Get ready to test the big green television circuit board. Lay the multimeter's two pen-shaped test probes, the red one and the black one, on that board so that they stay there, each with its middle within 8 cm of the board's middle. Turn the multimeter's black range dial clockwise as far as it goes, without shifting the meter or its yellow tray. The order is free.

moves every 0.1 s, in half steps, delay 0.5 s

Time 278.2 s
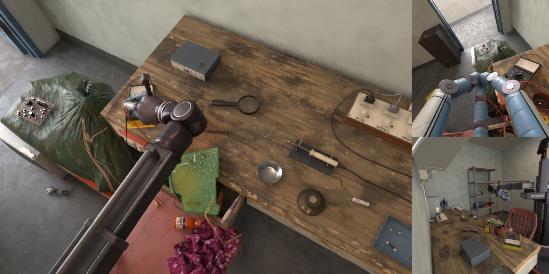C561 R425691383423540549560572535000t500494648i505503648m494505648e460666331

R521498540500500502500
R523496539
R524496541
R524498541
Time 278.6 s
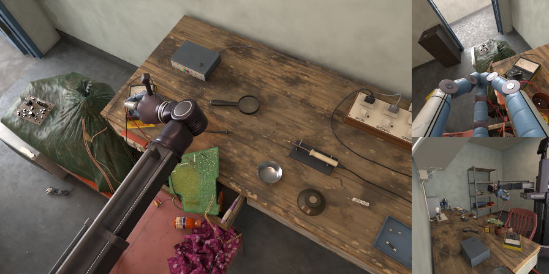C561 R426691383423540549560572535000t500494648i505503648m494505648e460666332

R524498541
R524498541
R523496539502500502500
R523496539
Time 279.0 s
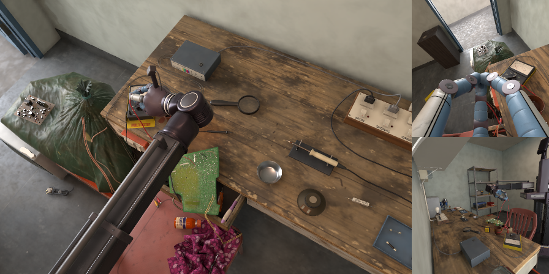C561 R429691390422540549559572535000t500494648i505503648m494505648e464666338

R525496539
R526498541
R526498541
R524498541
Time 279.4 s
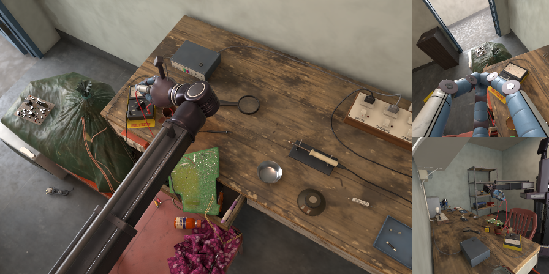C561 R433691397422539549559573536000t500494648i505503648m494505648e468666345

R523496539500500502500
R523496539
R523496537
R521498534
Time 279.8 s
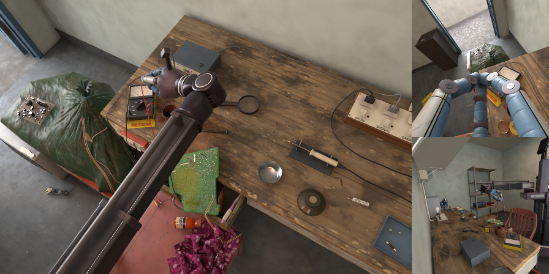C561 R437690403422539549558573536000t500494648i505503648m494505648e472666352

R516498526
R511498519
hold
hold
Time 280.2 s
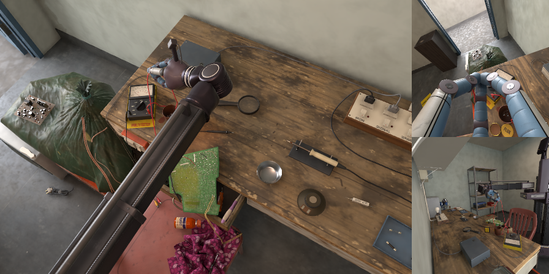C561 R441690410421538549558573536000t500494648i505503648m494505648e477666359

hold
hold
hold
hold
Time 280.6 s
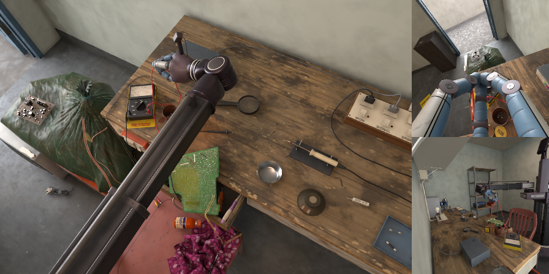C561 R444689415421538549557573537000t500494648i505503648m494505648e480666364

hold
hold
hold
R500496500
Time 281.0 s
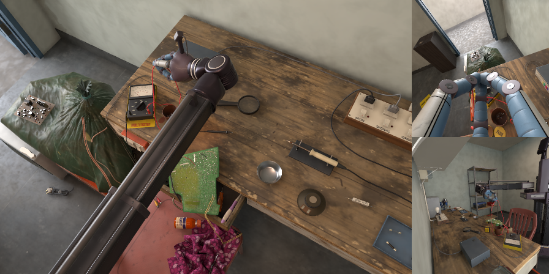C561 R444689416421537549557573537000t500494648i505503648m494505648e480666364

R500484500e500486500
R500466500e500468500
R500448500e502454500
R500438500e502444500
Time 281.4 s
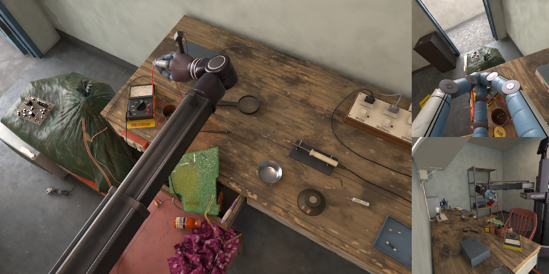C561 R444689416421537549558573537000t500494648i505503648m494505648e480666364

R500438500e502442500
R502448500e500448500
R502466500
R500484500500500500500
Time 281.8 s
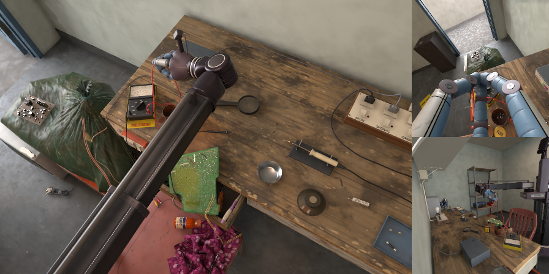C561 R444687416421538549558573536000t500494648i505503648m494505648e480664364

hold
hold
hold
hold
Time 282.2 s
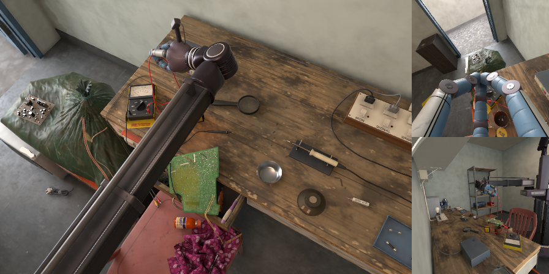C561 R444677416421537549557573537000t500494648i505503648m494505648e480654365

R497498496
R495494493502500502500
R488490487503500504500
R485486482503500506500
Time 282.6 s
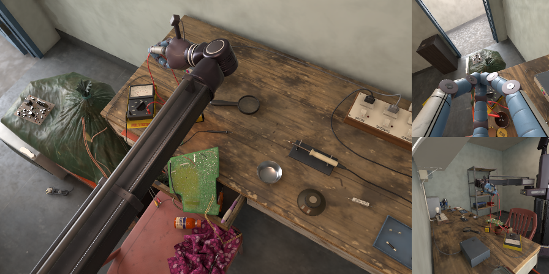C561 R444676416421537549557573537000t500494648i505503648m494505648e480653365

R481484476503500506500
R478482471505500507500
R476480469505500507500
R475480467507500509500
R477480467505500509500
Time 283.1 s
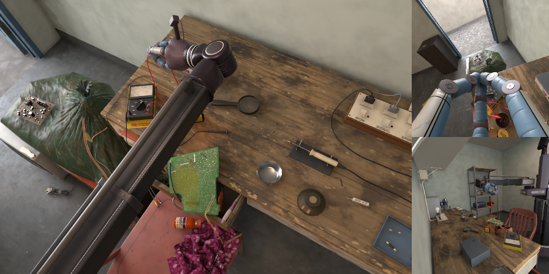C561 R443675415421536549557573537000t500494648i505503648m494505648e479653363

R479480464505500509500
R481480464505500509500
R483478464505500507500
R485480464505500507500
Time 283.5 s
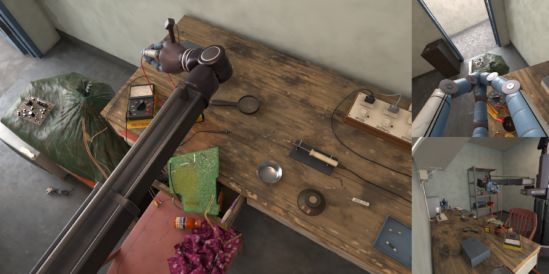C561 R440672411420532550554575539000t500494648i505503648m494505648e476652359

R487480461505500507500
R490482459505500509500
R494482458505500509500
R503486459
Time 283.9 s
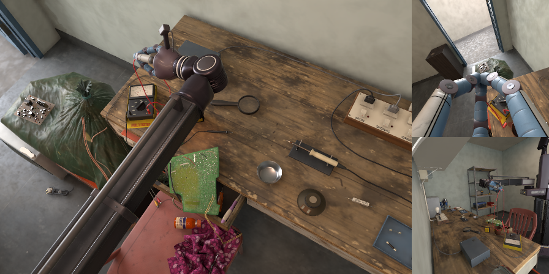C561 R436669405418526551550576541000t500494648i505503648m494505648e473653352

R507486459503498506500
R513490460503498504500
R517492459
R521494459
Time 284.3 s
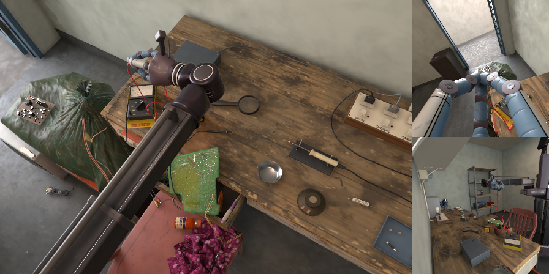C561 R434665399417521552547577543000t500494648i505503648m494505648e471652345

R521496459
R521498461
R523500461
R523500461
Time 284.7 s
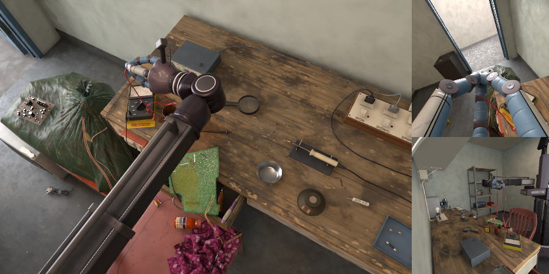C561 R434663392416516552543578545000t500494648i505503648m494505648e472653339

R523502461
R521502461
R521504461500500498500
R521504461
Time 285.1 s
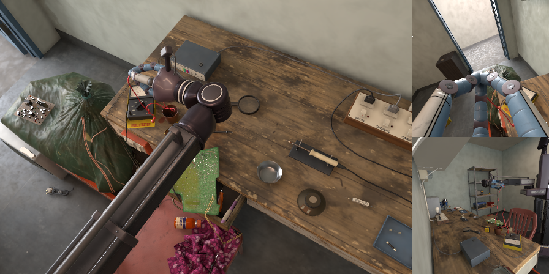C561 R438662385416516552543578546000t500494648i505503648m494505648e475652332

R521504461
R521504461500500498500
R519506463498500498500
R518506467
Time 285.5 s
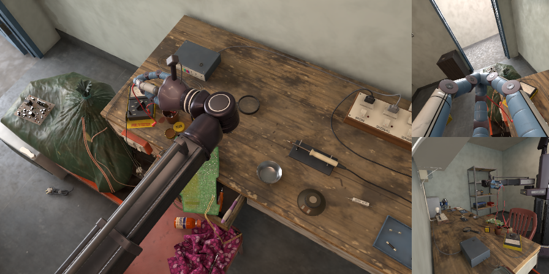C561 R442662378416516552543578546000t500494648i505503648m494505648e478652326

R514504472
R513504476
R510504481500500498500
R506502487
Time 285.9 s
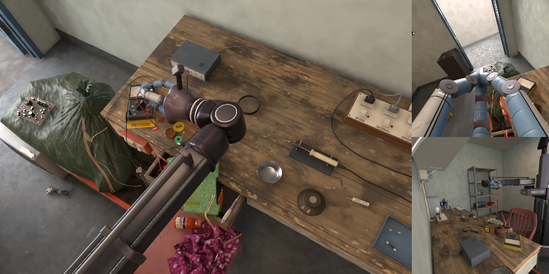C561 R445663372416517552544577545000t500494648i505503648m494505648e481652320

R505500491
hold
hold
hold
